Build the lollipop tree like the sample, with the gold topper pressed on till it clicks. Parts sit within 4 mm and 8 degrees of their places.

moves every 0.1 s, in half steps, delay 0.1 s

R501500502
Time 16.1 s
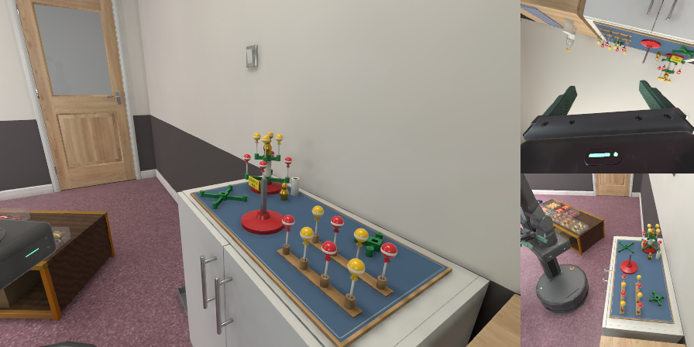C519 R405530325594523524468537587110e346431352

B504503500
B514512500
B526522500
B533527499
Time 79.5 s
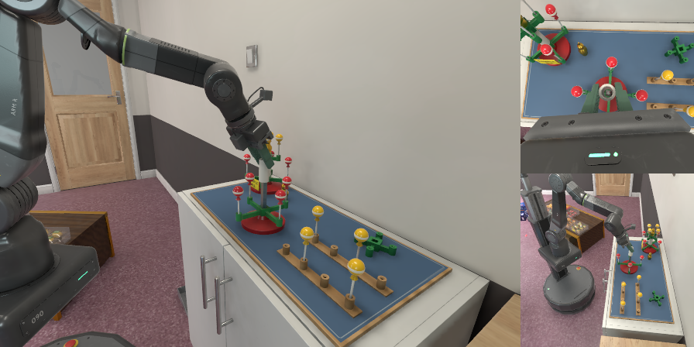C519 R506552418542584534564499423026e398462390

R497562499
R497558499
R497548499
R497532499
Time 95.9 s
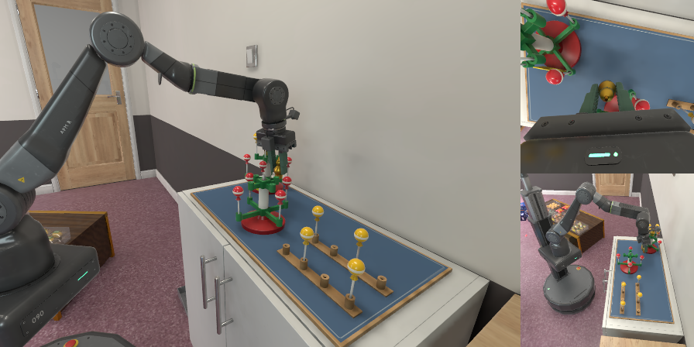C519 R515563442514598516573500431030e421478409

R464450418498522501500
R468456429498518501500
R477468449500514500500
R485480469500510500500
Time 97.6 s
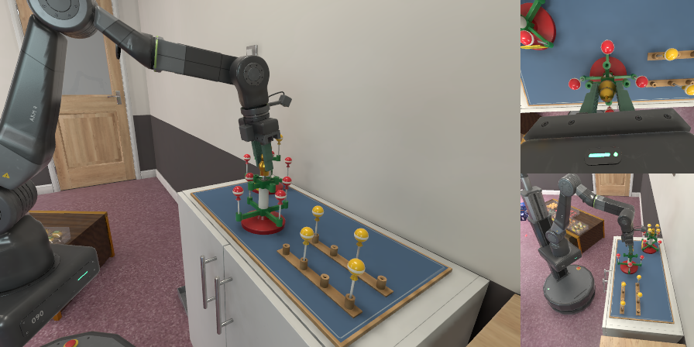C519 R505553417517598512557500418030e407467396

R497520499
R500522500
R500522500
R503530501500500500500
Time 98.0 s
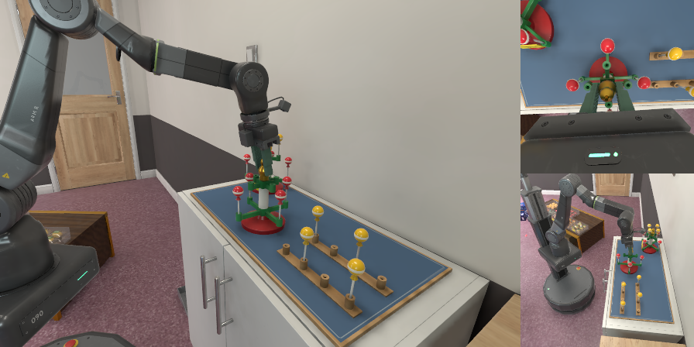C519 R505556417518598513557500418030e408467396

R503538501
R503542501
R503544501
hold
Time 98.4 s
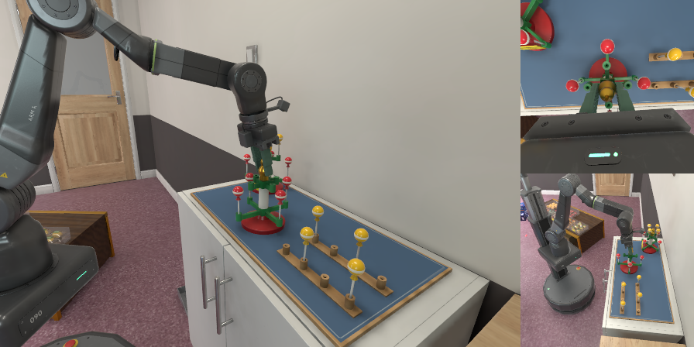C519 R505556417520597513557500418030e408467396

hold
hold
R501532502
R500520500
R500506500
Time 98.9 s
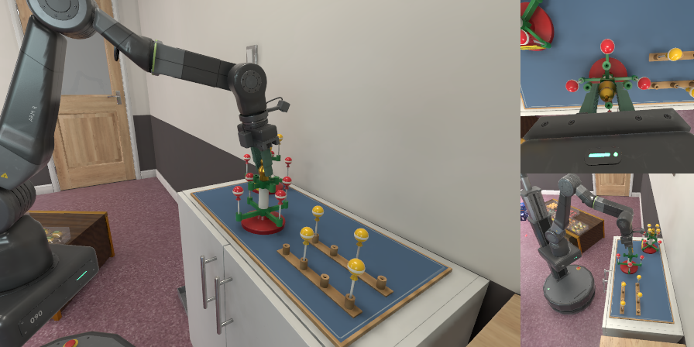C519 R505556417519597513557500418030e408467396

R497494499
R497490499
hold
hold
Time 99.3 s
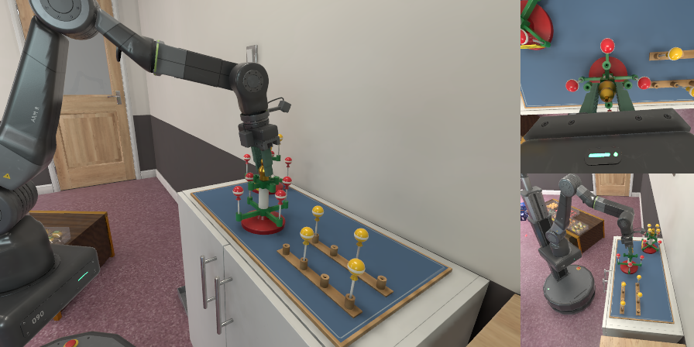C519 R505556417518598512557500418030e408467396

R497494499500500500515
R497498499
hold
hold
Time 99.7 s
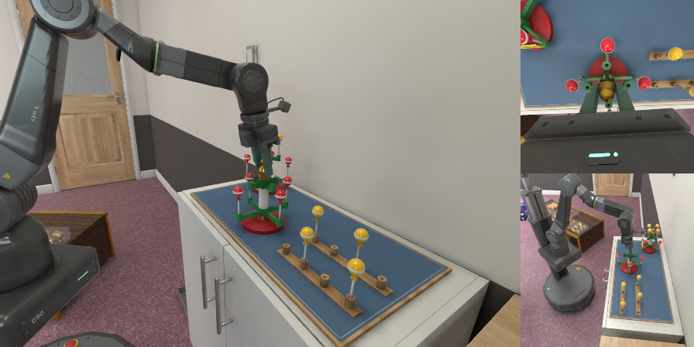C519 R505556417518598512557500418030e408467396

hold
R497502499
hold
hold
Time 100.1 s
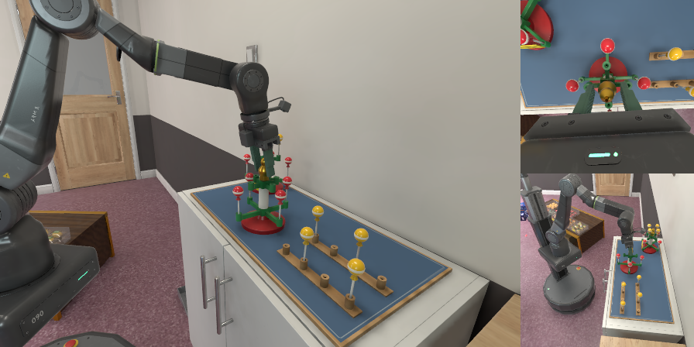C519 R505556417518598512557500418045e408467396

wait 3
R497488499
R497472497
R496446495
R499426492502500499500
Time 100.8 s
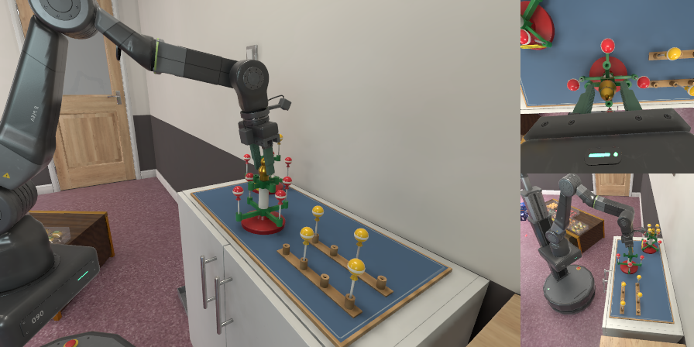C519 R505554417517598512557500418045e407467396

R515412479506502493500
R535418464509504485500
R559460448513506479500
R574506439515506474500
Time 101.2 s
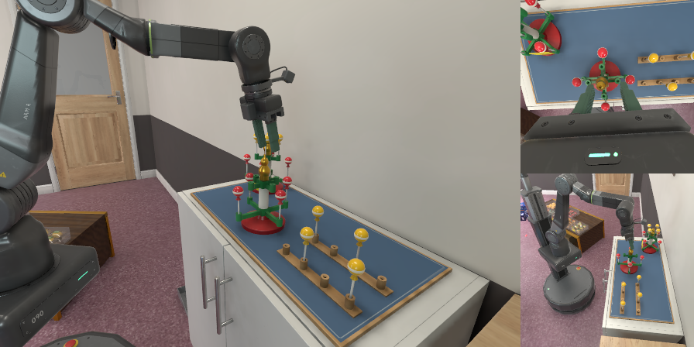C519 R508537413523596515555500417045e404465393

R582540436517506473500
R577552440517506473500
R570564445515506474500
R562572451512506478500
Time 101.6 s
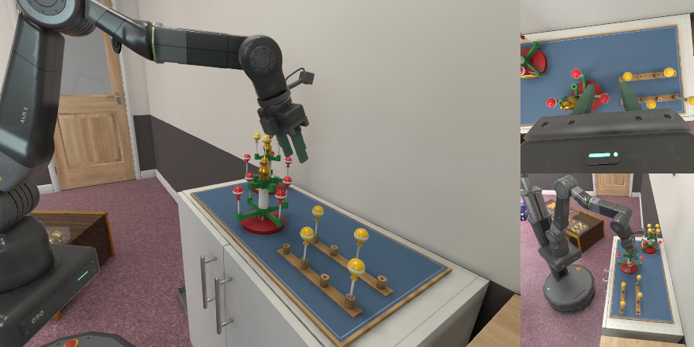C519 R525543400540588525552501415045e411468387

R543576463508506484500
R526574479504504490500
R510556492
R501536497501500497500
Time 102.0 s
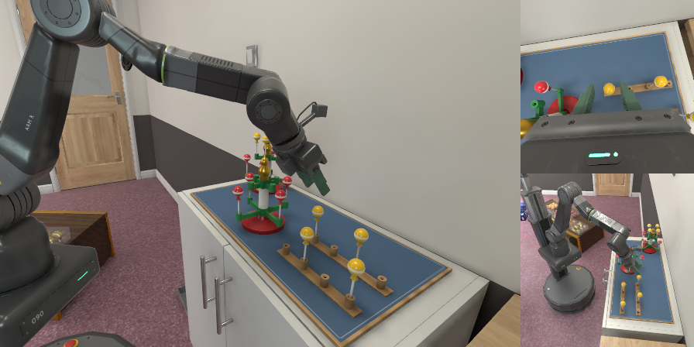C519 R535559392552581529549500413045e420473384

R497516499
R496504500
hold
hold
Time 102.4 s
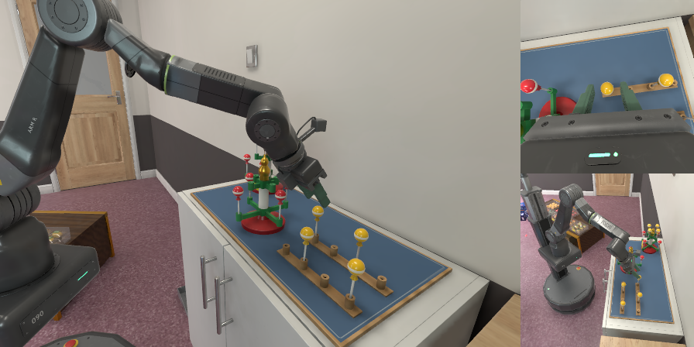C519 R535564391552580530549500413045e422474383

hold
hold
R498498501
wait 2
R500498500
hold
R498500501
R498502501
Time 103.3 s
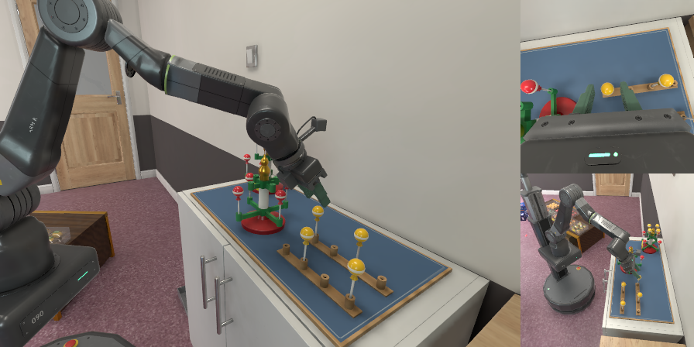C519 R536563392552580530549500413045e422474384

R498506501
R502514504
R504526505
R507532506
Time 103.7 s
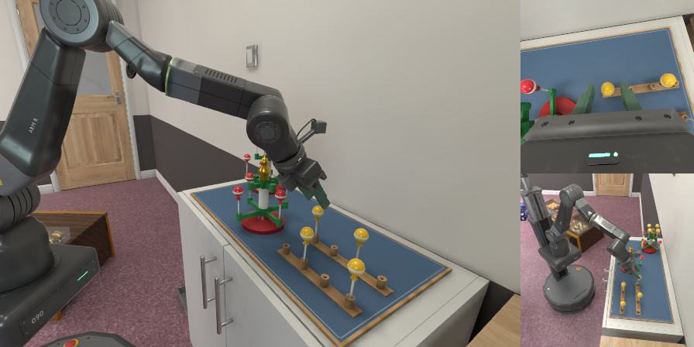C519 R536565392552580530549500413045e423475384

R506534504
R506528504
R503520503
R501508502
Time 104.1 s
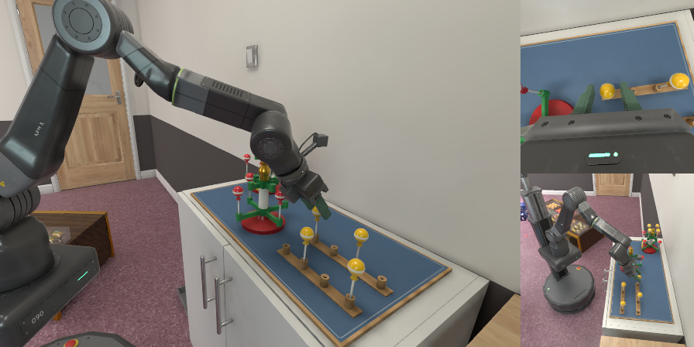C519 R538573393552580530549500413045e427478384

hold
hold
R497498499498500501478
hold
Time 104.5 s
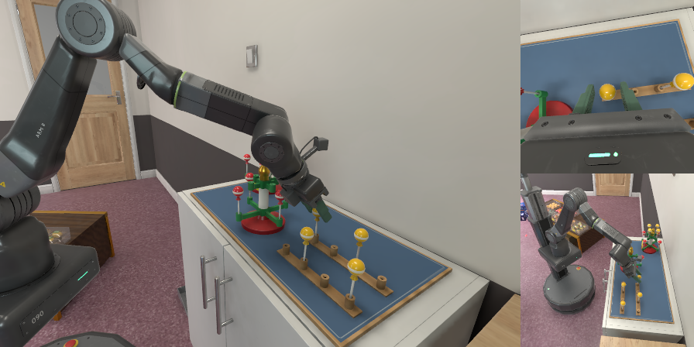C519 R538574393552580530549500413045e427478385

R498500501
hold
hold
hold
hold
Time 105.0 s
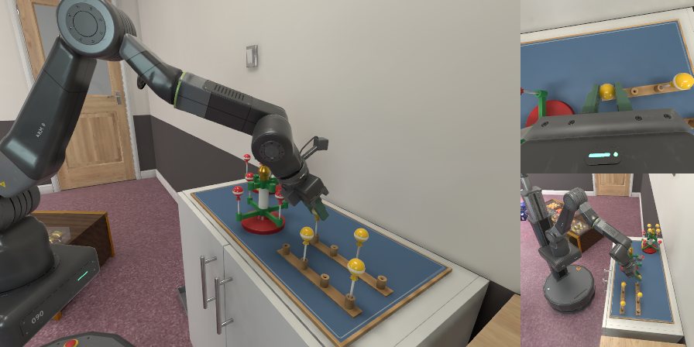C519 R538574393552580529549500413025e427478385

hold
R499488498
R499474498
R498448501
R493428505
R483414518500506500500
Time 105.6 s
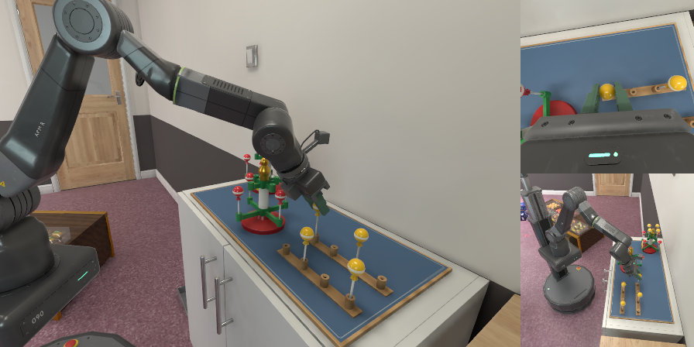C519 R538569393552580529549500413025e425477385

R471414534500512500500
R454428556501518497500
R442444569501522497500
R438454575500524500500
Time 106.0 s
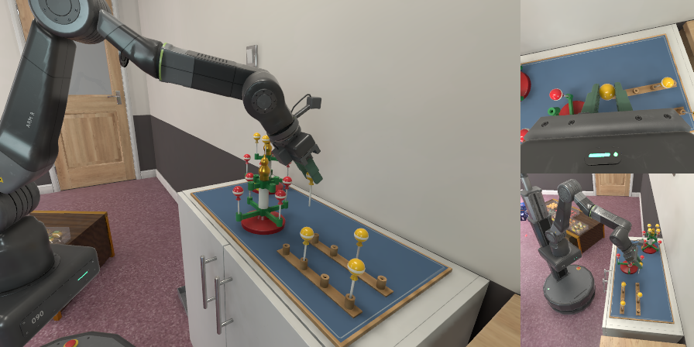C519 R532552400555580525542500409025e414469388

R437458573500524500500
R445464566500522500500
R451470555500520500500
R466478538502514499500
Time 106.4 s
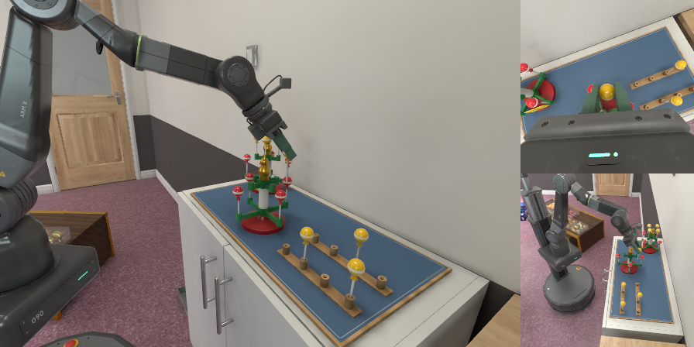C519 R520543416558580515525499403025e400463394

R479486522502508499500
R490492508
hold
R498498501
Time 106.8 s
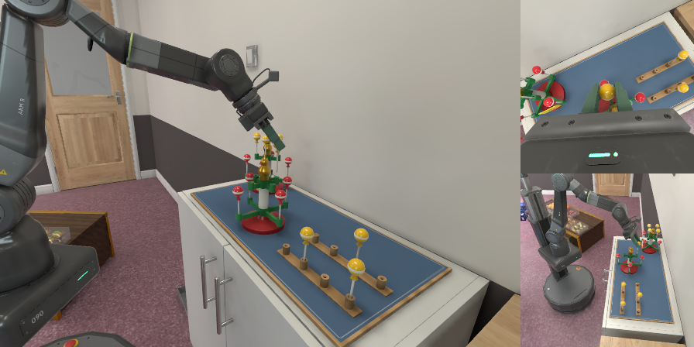C519 R515540422560580511518500402025e396462395

R497500499
hold
R497504499499500498500
R498510501500500496500
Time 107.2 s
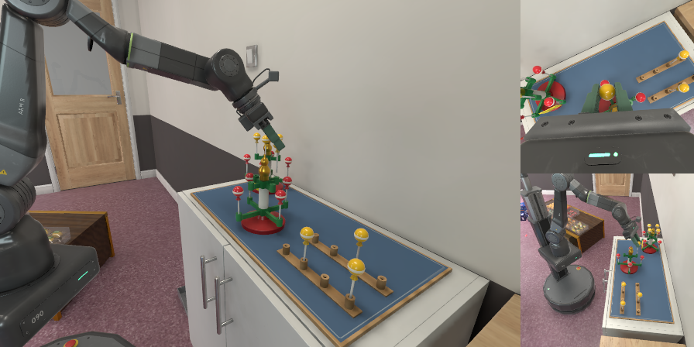C519 R515540422560580511518500402025e396462395

R498514501
R497516499
R497518499
R497520499
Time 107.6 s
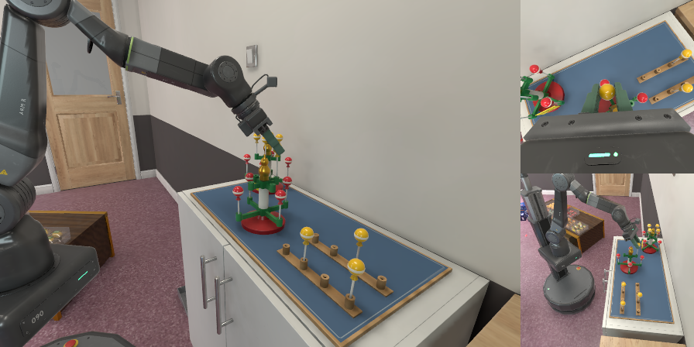C519 R515543422561579511519500402025e396462396

R497518499
R497514499
hold
hold
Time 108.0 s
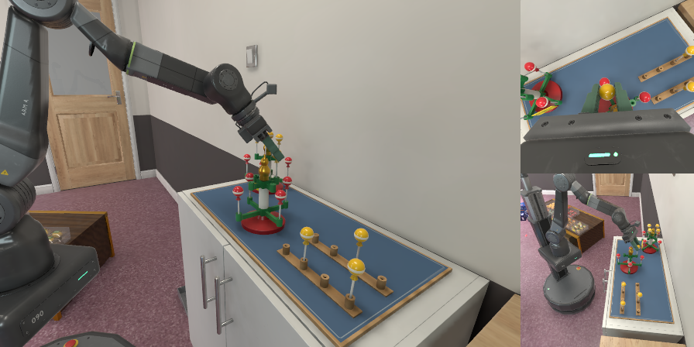C519 R515547422561579511518500402025e397463396

R499498498
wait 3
R497498499500500500513
hold
hold
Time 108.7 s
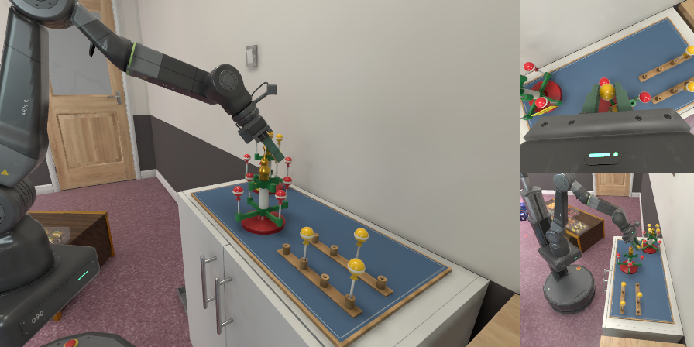C519 R515547422561579511518500402025e398463396

hold
hold
hold
hold
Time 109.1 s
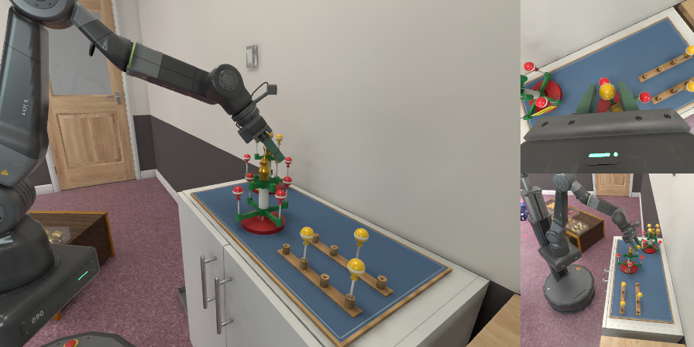C519 R515547422561579511518500402038e398463396

hold
R497488497
R494476496
R491458493
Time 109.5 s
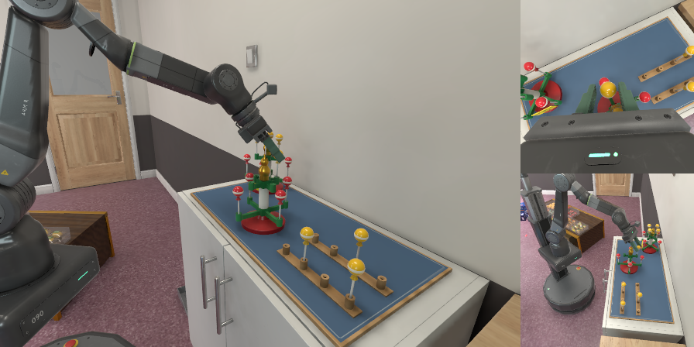C519 R515547422561579511519500402038e397463396

R489446485500502500506
R494452455500506500500
R503472428500510500500
R511508411501512502500
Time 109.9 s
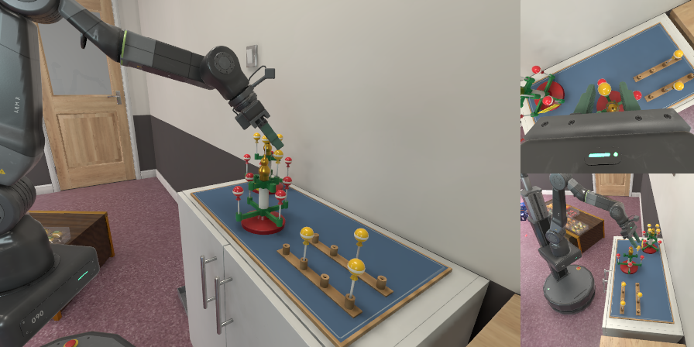C519 R513537418561579510517500401044e393461393

R517536411501512502500
R520550412499512503500
R521552414499512503500
R519552414501512502500
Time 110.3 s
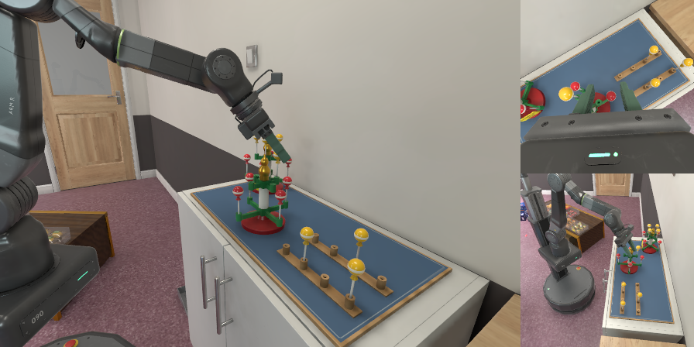C519 R517543399561579505508500400044e396461389

R519552414500512500500
R519552414498512501500
R518550417499512503500
R515544427500512500500
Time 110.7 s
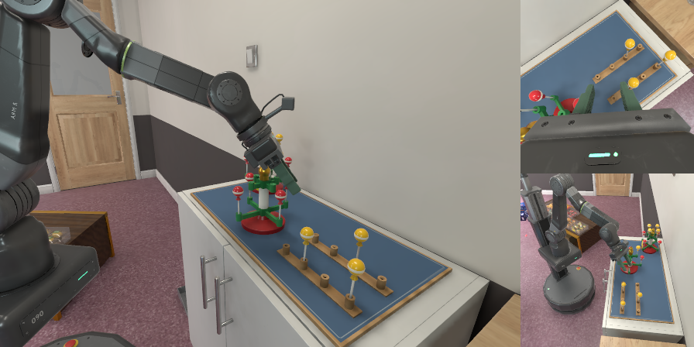C519 R521554381560580500500500400044e405464386

R512534441500510500500
R507524458
R505512474500502500500
R501506487500502500500
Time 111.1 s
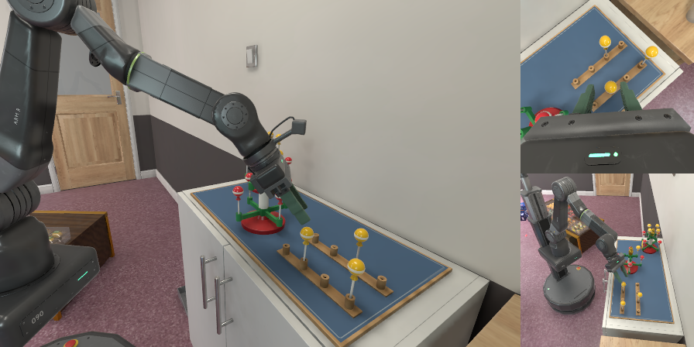C519 R524562368559581496493500400044e411468382

hold
hold
hold
R499504503
R502512504
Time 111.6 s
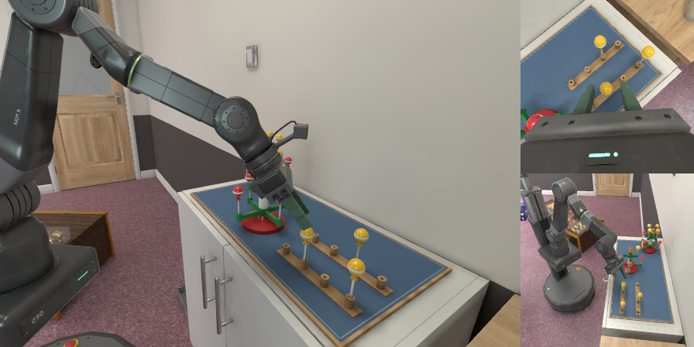C519 R525563366559581496492500400044e412468382

R504522505
R506528504498500501500
R508530503
R506528500
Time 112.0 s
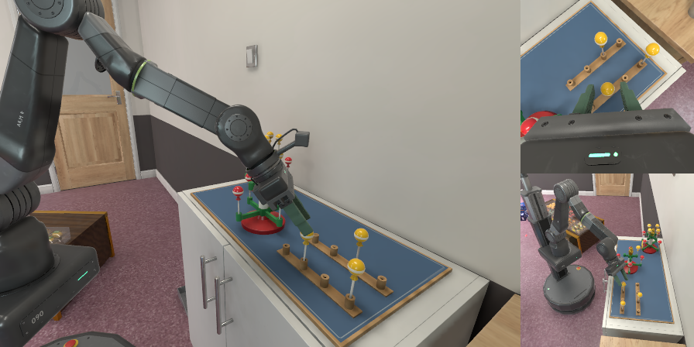C519 R526568367558581495492500400044e415470382

R504522498
R502516499
R500508500
hold
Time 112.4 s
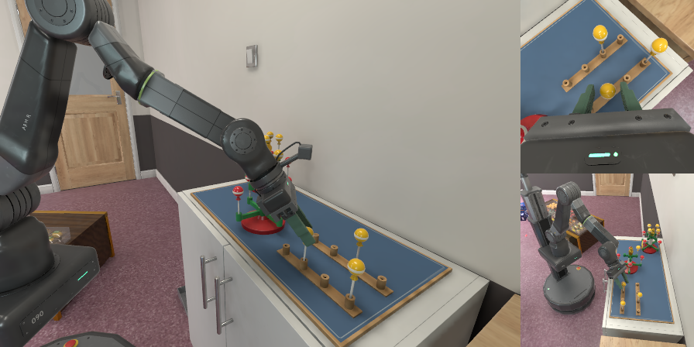C519 R527573367558581495492499400044e419472382

hold
R500498500499500498478
hold
hold
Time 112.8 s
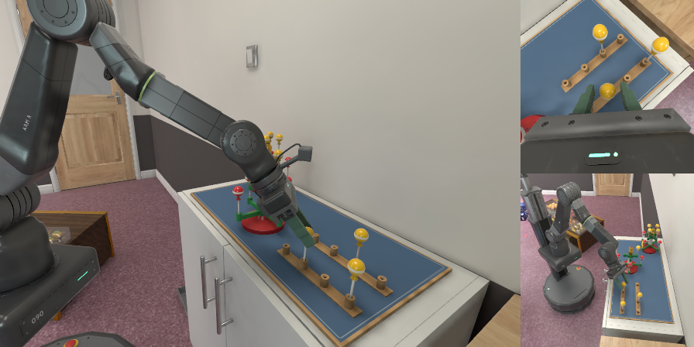C519 R527574367559581495492499400044e419472382

hold
R497500499
hold
hold
hold
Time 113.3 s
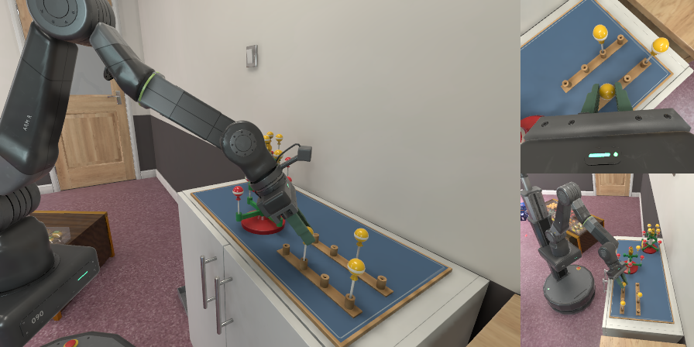C519 R528574367559581495492499400026e419472382

R497490499
R497476499
R500450500
R499430503
R492418518500504500500
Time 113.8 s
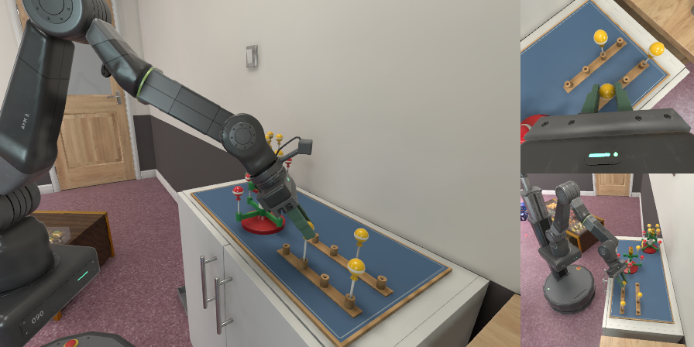C519 R528569367559581495492499400026e417471382

R485412537500506500500
R475424560500510500500
R468442576499514498500
R464454586499516498500
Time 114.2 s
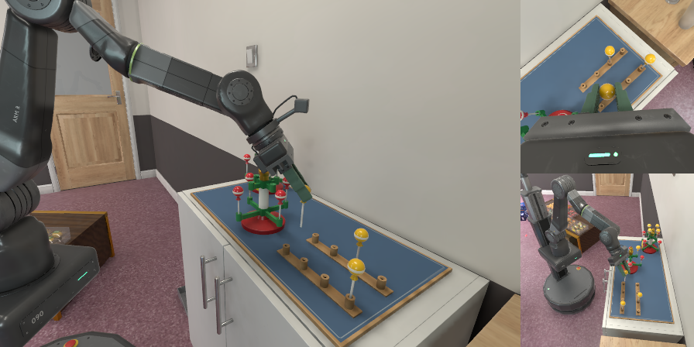C519 R525552375559581492488499401026e407465385

R462456587499516498500
R462456587499516498500
R464458586499516498500
R467466576499514498500
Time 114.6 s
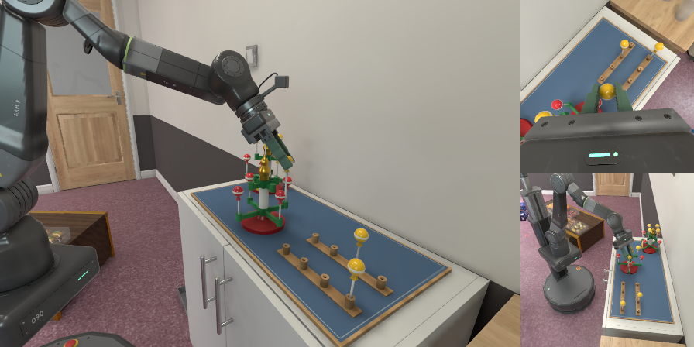C519 R517542393558580484476498403026e398462391

R471478562500512500500
R483496537500508500500
R493512516
hold
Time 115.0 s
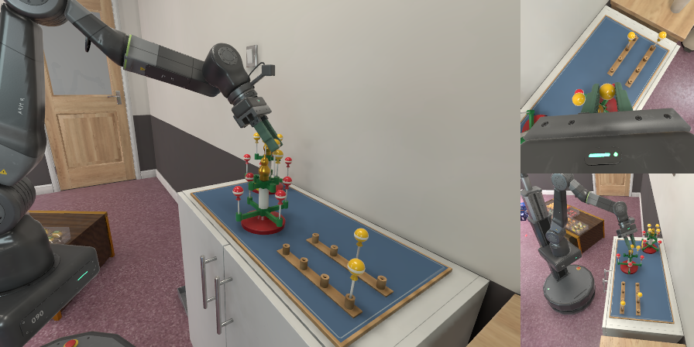C519 R512537407557579478467498406026e395462396

R497504499
hold
hold
R499504498501500502500
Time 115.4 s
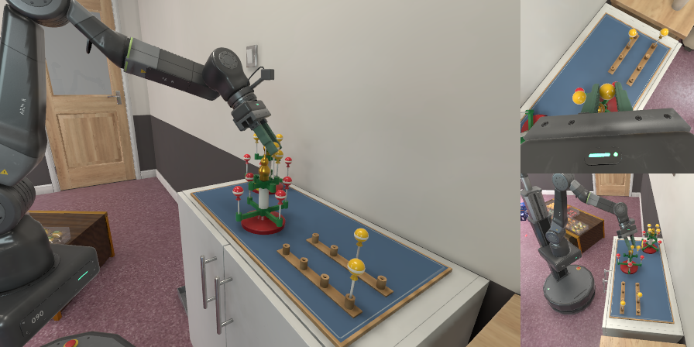C519 R512539407557579478467498406026e396462396

R499512498
R499516498503500501500
R497518499
R497518499
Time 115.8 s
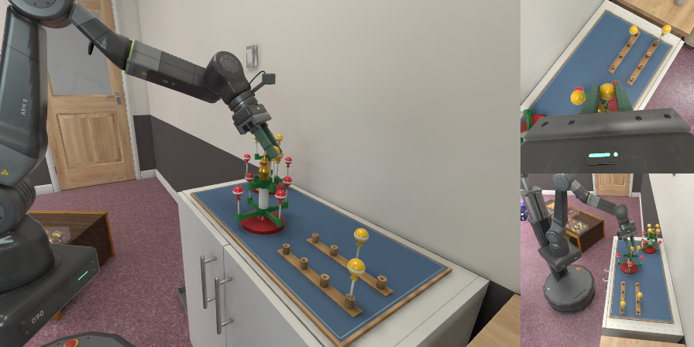C519 R512542407556580479467498406026e397462396

R497518499
R497516499
R497514499500500500512
R497508499
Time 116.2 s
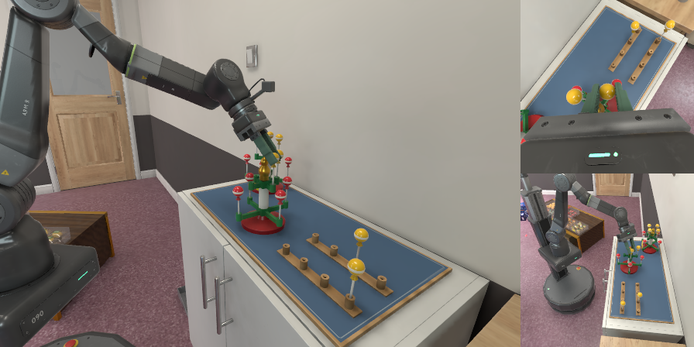C519 R512546407556580479467499406026e398463397

hold
hold
hold
hold
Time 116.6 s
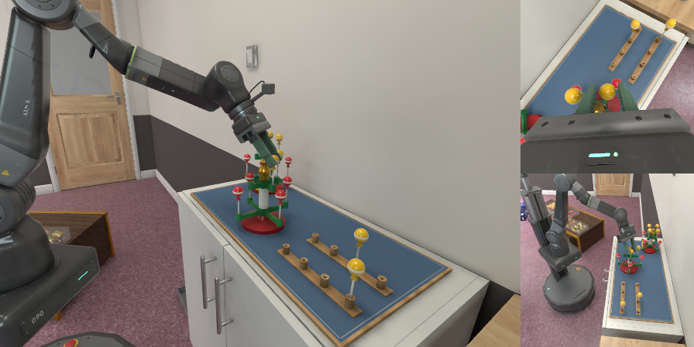C519 R512547407556580479467498406038e398463397

R497490499
R496478500
R494458496
R500448489500498500506
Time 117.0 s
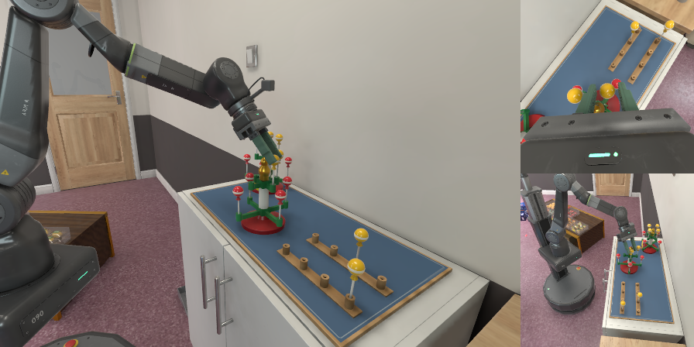C519 R511544407556580479467498406038e397463397

R525470466500494500500
R551504445500492500500
R563530433500492500500
R564538435502492499500
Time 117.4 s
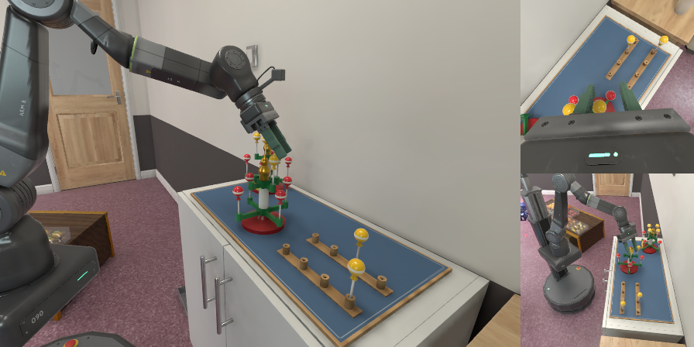C519 R518541399557580482471498404044e399463394

R564542435501492497500
R562542435499494498500
R562544435500494500500
R563542437500492500500
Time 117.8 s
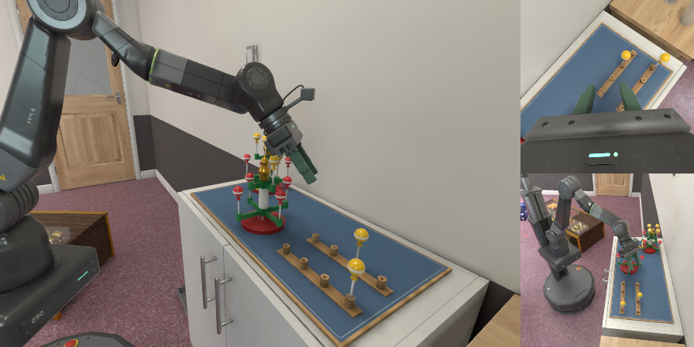C519 R532550385558580485476499403044e411468391

R563542437501492497500
R559540439501492497500
R553536446500494500500
R544528456500494500500
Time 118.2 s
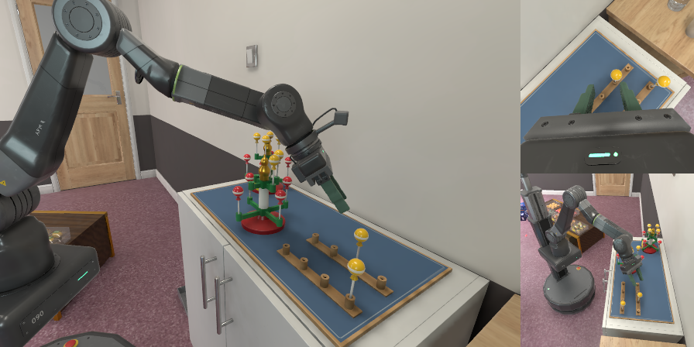C519 R546559372559580489482500402044e425477386

R528518469
R516510481499498498500
hold
R501500497
